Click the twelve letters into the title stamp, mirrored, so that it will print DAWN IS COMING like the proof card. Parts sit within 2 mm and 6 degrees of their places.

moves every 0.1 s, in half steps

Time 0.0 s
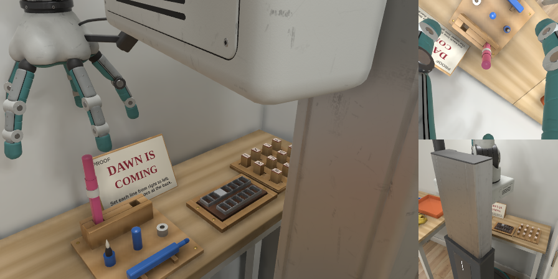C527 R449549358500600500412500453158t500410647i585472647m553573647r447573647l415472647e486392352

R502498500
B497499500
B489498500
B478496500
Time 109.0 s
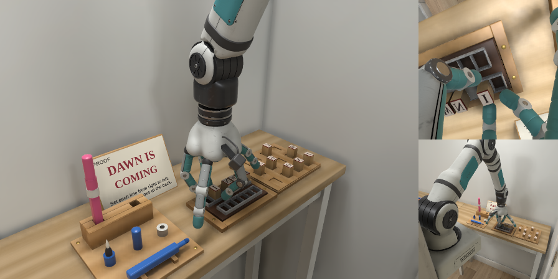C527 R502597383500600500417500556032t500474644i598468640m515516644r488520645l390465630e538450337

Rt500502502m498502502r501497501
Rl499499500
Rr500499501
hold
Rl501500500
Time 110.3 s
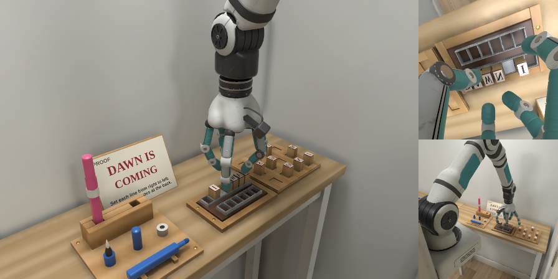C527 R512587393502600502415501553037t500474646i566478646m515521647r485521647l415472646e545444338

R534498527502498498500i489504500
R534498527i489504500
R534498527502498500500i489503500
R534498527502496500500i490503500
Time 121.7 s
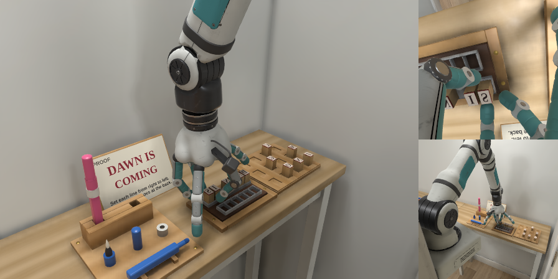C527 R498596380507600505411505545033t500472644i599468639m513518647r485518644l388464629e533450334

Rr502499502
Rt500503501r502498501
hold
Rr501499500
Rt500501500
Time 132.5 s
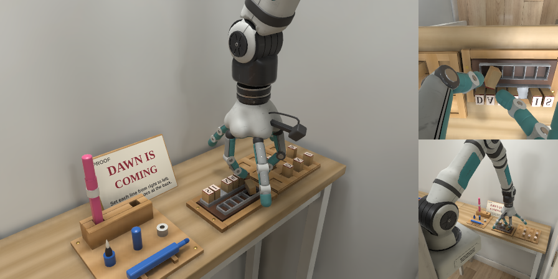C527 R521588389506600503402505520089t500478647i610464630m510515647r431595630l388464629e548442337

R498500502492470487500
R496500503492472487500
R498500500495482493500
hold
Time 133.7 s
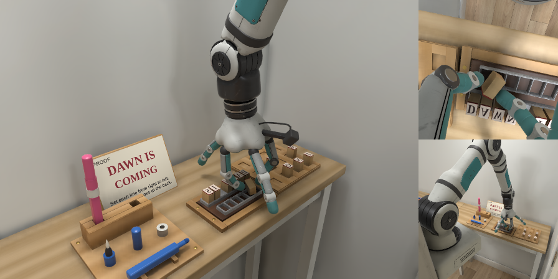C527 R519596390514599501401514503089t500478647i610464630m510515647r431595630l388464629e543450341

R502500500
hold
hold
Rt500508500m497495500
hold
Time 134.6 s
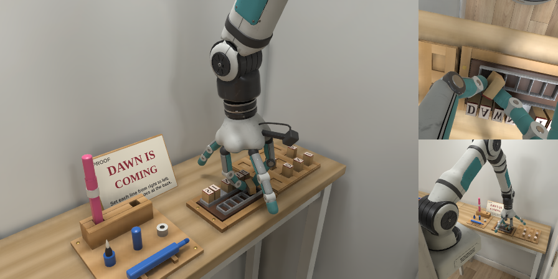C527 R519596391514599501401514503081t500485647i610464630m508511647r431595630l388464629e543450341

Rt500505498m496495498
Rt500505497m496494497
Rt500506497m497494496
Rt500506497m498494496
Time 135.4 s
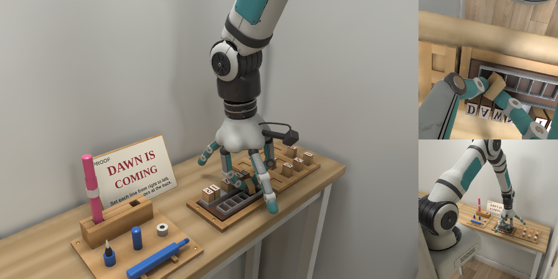C527 R519596390514599501401514503080t500487646i610464630m507512647r431595630l388464629e543450341

R504480497
R504476497
hold
R504494499
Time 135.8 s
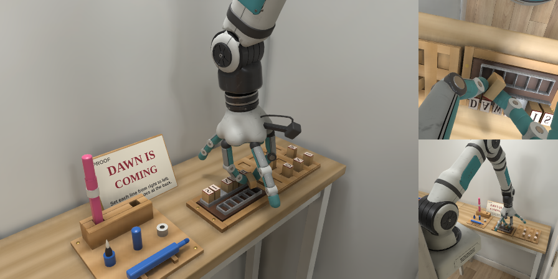C527 R520592390514599501401514503080t500487646i610464630m507512647r431595630l388464629e544447340

R502498500
hold
R502496500
R502488500499494504500
R500482502497488507500
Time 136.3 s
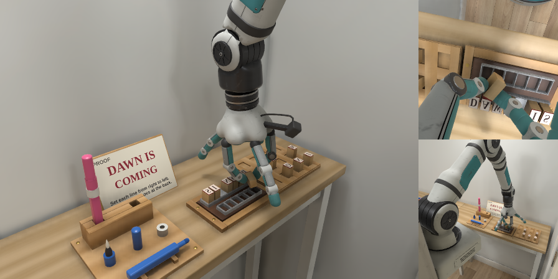C527 R519591390513599501401513502080t500487646i610464630m507512647r431595630l388464629e544446339

R490482518497482508500
R479488533495478509500
R467494549495476509500
R460498558495474511500
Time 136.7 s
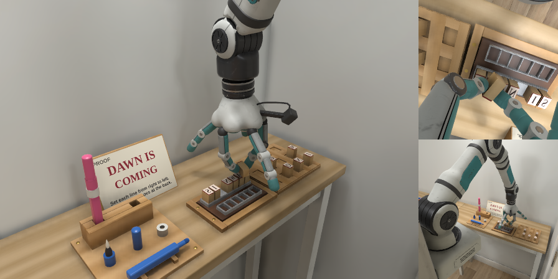C527 R514589397507600499401507486080t500487646i610464630m507512647r431595630l388464629e545448341

R460508560496474513500
R463518554496474513500
R479532533496474513500
R494542513495476511500
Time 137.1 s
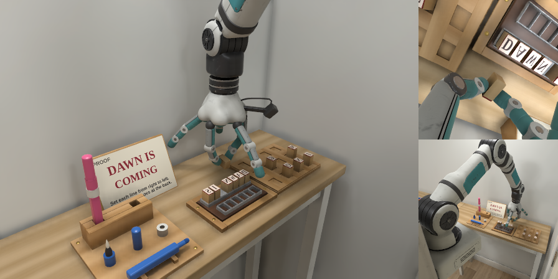C527 R506593408499600496406497466080t500487646i610464630m507512647r431595630l388464629e544459348

R502536502497482508500
R504524497499486506500
R507510493499492504500
R511502490
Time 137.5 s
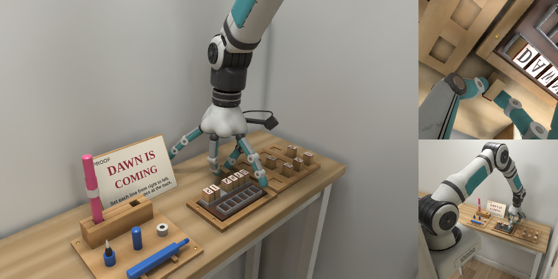C527 R507599408495600493411492456080t500487646i610464630m507512647r431595630l388464629e544463350

R511498490
R509498491
R509496491
R509496491500500500500
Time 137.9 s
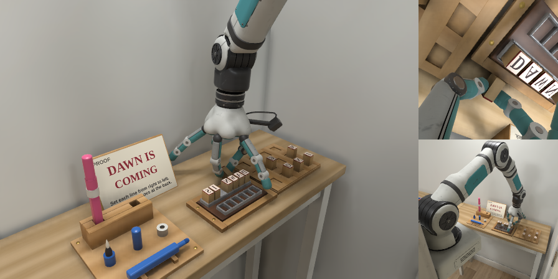C527 R508599406495600493411492456080t500487646i610464630m506512647r431595630l388464629e545461350

R509494493
R509494493
R509496493
R507498493
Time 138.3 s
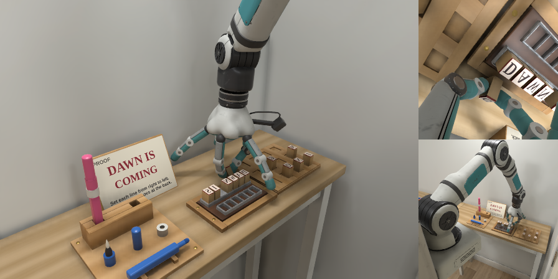C527 R509598405495600493411492456080t500487646i610464630m506512647r431595630l388464629e546459349

R507498495
R507498493
R507498493
R507500493
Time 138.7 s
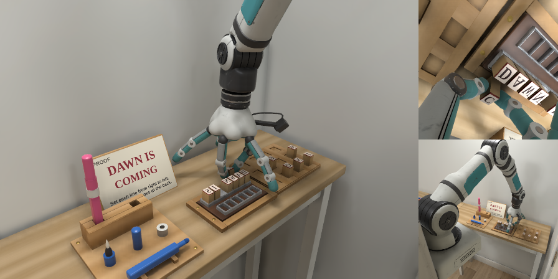C527 R510598403495600493411492456080t500487646i610464630m507512647r431595630l388464629e546458349

hold
R506500497
hold
hold
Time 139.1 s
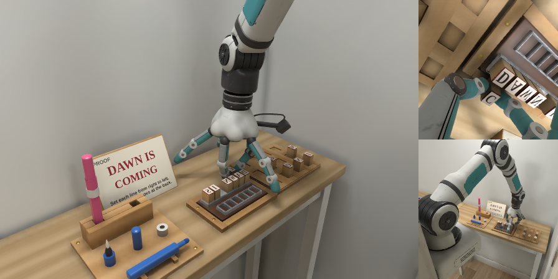C527 R511598403495600493411492456080t500487646i610464630m507512647r431595630l388464629e546458349

R500492500
R498486502
R497482505
R495482507
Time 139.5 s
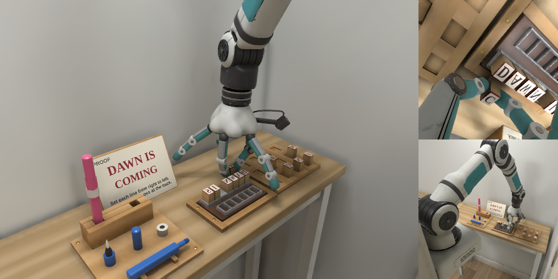C527 R511596403495600493411492456080t500487646i610464630m507512647r431595630l388464629e546457348

R497488505
hold
R502498500
hold
R502496500
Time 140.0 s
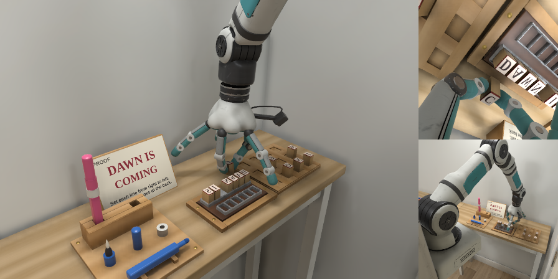C527 R510595404495600493411492456080t500487646i610464630m507512647r431595630l388464629e546457348

R502484500
R504472497
R514462486505500503500
R526462472509500507500
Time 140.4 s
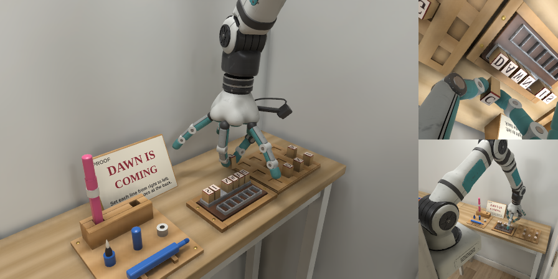C527 R511589402493600496411492456080t500487646i610464630m507512647r431595630l388464629e548452346

R542474456512500510500
R554492442514500510500
R553504444511502508500
R540512458509502507500
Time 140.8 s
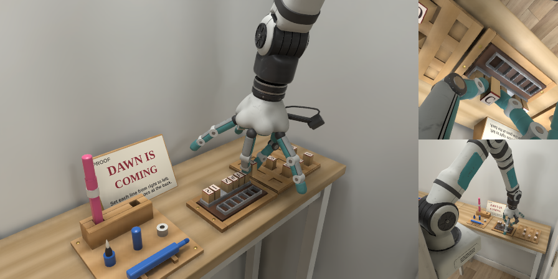C527 R521588391486599505411489456080t500487646i610464630m507512647r431595630l388464629e554440339

R523518477509500505500
R509520491507500505500
R504512497
hold
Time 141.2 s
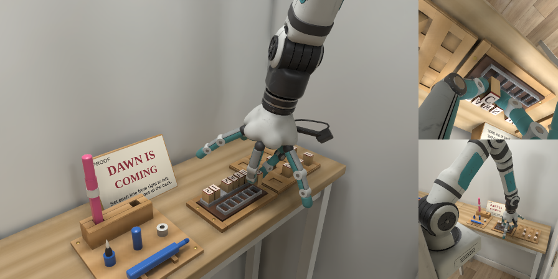C527 R523591390483598509411489455080t500487646i610464630m507512647r431595630l388464629e555440340

hold
R500508500502500500500
R498516500
R500516500
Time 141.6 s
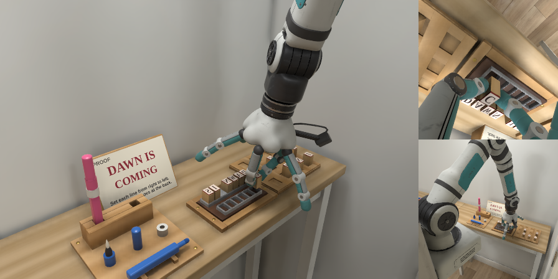C527 R523594390483598509411489455080t500487646i610464630m507512647r431595630l388464629e554442341

R502512500
R502510500
R502508500
hold
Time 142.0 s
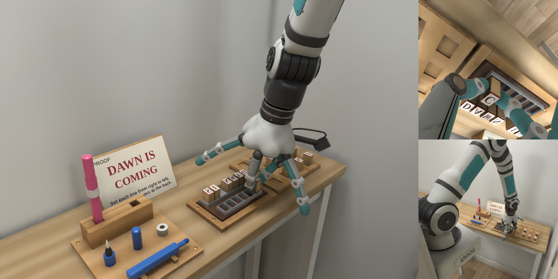C527 R523596390483598509411489455080t500487646i610464630m507512647r431595630l388464629e553443342

hold
hold
R502506498
R502510498
R502512498
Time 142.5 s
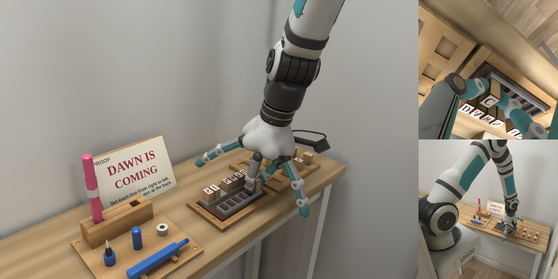C527 R523597390483598510411489455079t500487646i610464630m506512647r431595630l388464629e553444342

R502510498t500498501m501497500
Rt500496502m502495499
R502504500t500496501m502493498
Rm502492497
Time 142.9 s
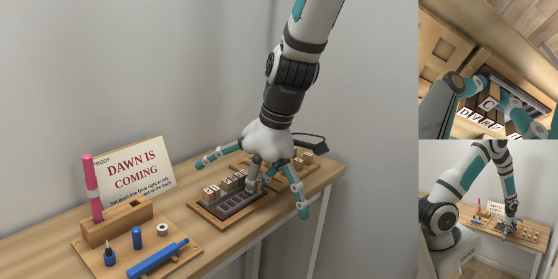C527 R523598390483598509411489455082t500483647i610464630m508510647r431595630l388464629e553445343

Rt500500499m501491497
Rt500503499m499492497
Rt500506498m498494497
Rt500499499m504501499
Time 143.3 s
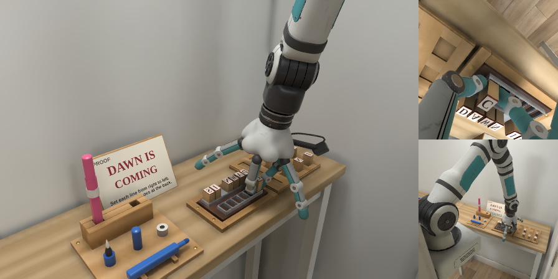C527 R523598390483598509411489455081t500484647i610464630m508509647r431595630l388464629e553445343

Rt500490497m507505500
Rt500491497m507504500
Rt500489499m506505500
Rt500497502m505507501
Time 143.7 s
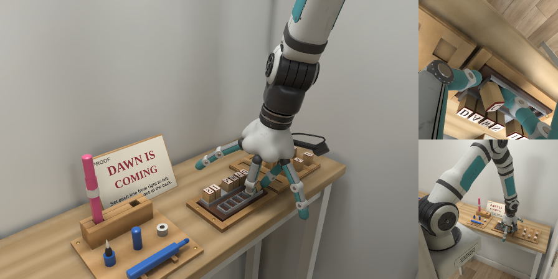C527 R523598390483598510411489455093t500472645i610464630m513513645r431595630l388464629e553445343

Rt500500502m504507502
Rm502506503
Rt500502501m499501502
Rm495496501
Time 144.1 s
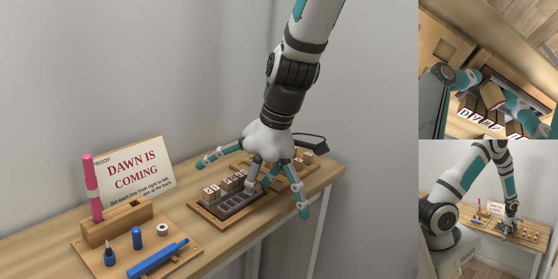C527 R523598390483598509411489455093t500474647i610464630m513516647r431595630l388464629e553445343

Rm495494500
Rm496493500
Rm499498499
Rm502501499
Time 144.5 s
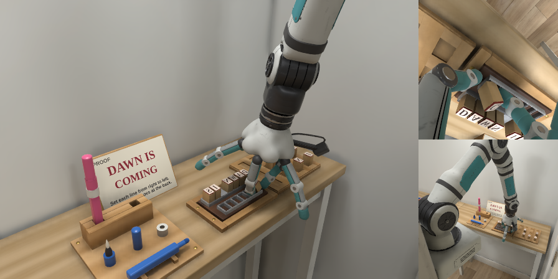C527 R523598390483598509411489455089t500474647i610464630m509512647r431595630l388464629e553445343

Rt500501499m505506500
R502494498m504505499
R502490498m501502500
R500488500m499499500
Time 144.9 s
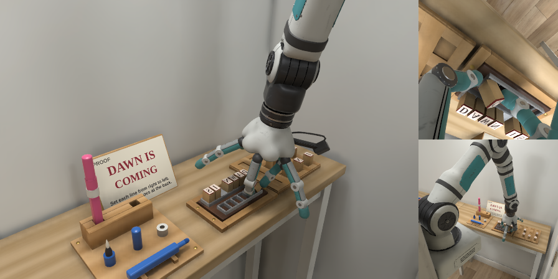C527 R523597390483598509411489455092t500475646i610464630m513516646r431595630l388464629e553445343

R500488500m498499500
R500486500m498499500
R502488500
R502492500
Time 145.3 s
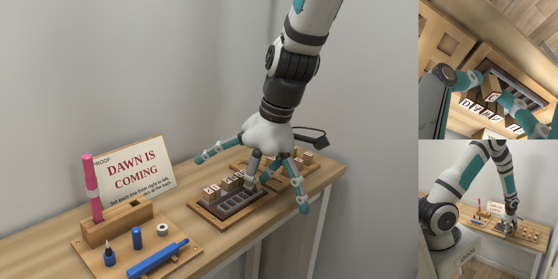C527 R522595390483598510411489455091t500475646i610464630m511515647r431595630l388464629e553443342

hold
hold
Rt500508500m496495500
Rt500510500
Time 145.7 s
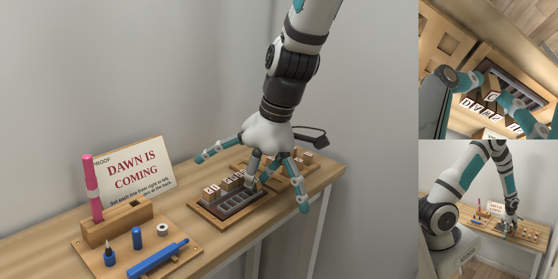C527 R522595390483598509411489455086t500480647i610464630m509513647r431595630l388464629e554443342

hold
Rt500504500
Rt500504500m499498499
Rt500505499m498496499
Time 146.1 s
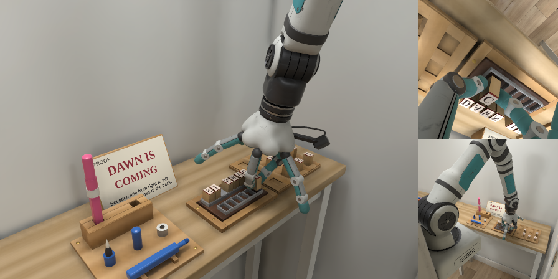C527 R522595390483598509411489455081t500485647i610464630m508511647r431595630l388464629e554443342

Rt500506499m498495498
Rt500505498m497493497
Rt500505497m497491496
Rt500504496m496490495
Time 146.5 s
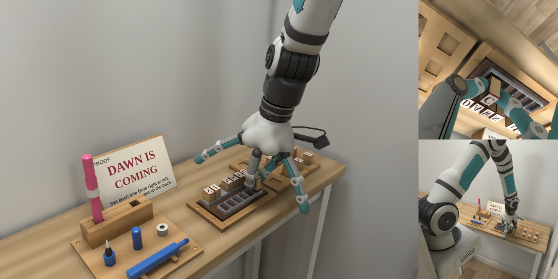C527 R522595390483598509411489455080t500486647i610464630m508511648r431595630l388464629e554443342

hold
hold
R502490500
R502478500
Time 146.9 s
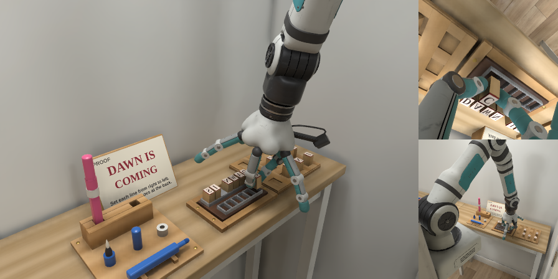C527 R522594390483598509411489455080t500486646i610464630m507510647r431595630l388464629e554443341

R501466506
R500462516498502500500
R500472540498502498500
R498486569
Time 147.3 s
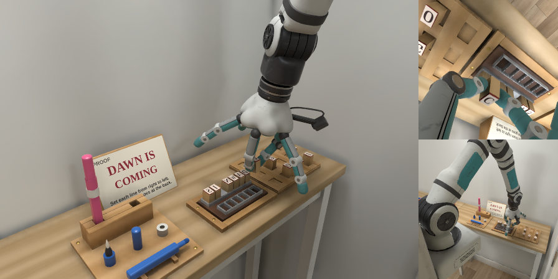C527 R522587397484598509411490456080t500486646i610464630m507510647r431595630l388464629e555440340

R496496583498502498500
R494500586498502498500
R495508579500502498500
R498516569500502498500
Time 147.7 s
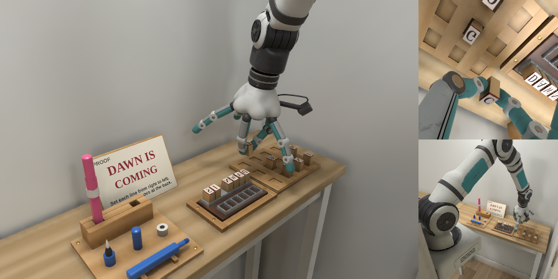C527 R521589415486599507410490457080t500486646i610464630m507510647r431595630l388464629e555449347

R498528545
R499538520500502500500
R501532504500502500500
R502520500
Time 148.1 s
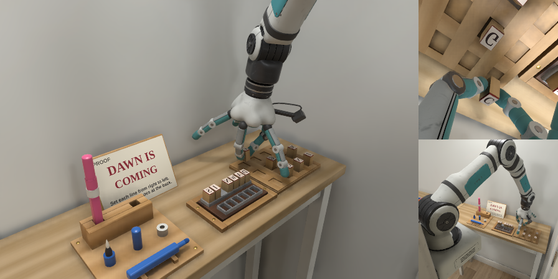C527 R520596420487599507409490459080t500486646i610464630m507510647r431595630l388464629e554457352

R502508498
hold
hold
hold
R499504496498498500500
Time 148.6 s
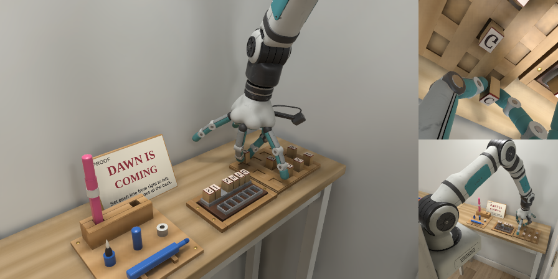C527 R520597419487599507410490458080t500486646i610464630m507510647r431595630l388464629e554458352

R499508494496498503500
R501510496
R502508498
R502504498500498500500
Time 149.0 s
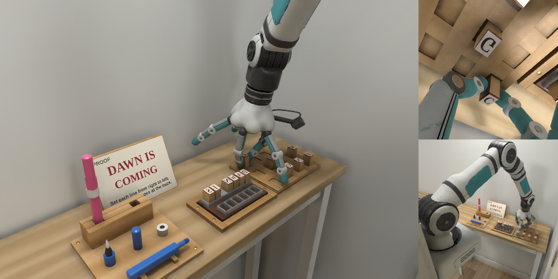C527 R520599419486599505410489458080t500486646i610464630m507510647r431595630l388464629e554460353

R504502497
hold
hold
hold
Rt500487499m505506500
